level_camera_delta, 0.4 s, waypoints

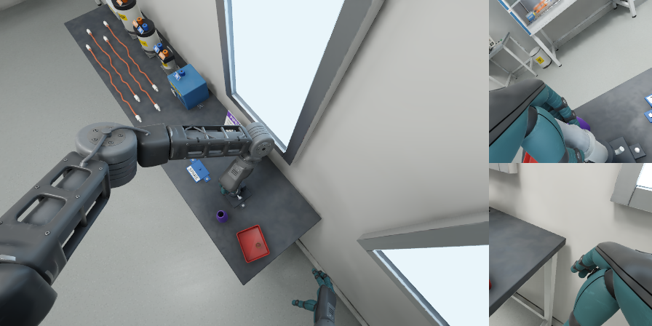R 198 867 -93, -32 91 27, 65 0 76, 96, tips 15 -12 123, 21 106 124, 4 106 125, -13 107 122. L -41 776 226, 3 100 -1, 70 -2 72, 24, tips 14 -23 124, 24 -63 126, 7 -62 125, -10 -43 56. Base. Camera 934, 0 93 36, 100 0 0

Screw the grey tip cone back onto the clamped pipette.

R500500500t500500500 L499503503502555501485t506466488i497522491m499515494r500500500 B500500500
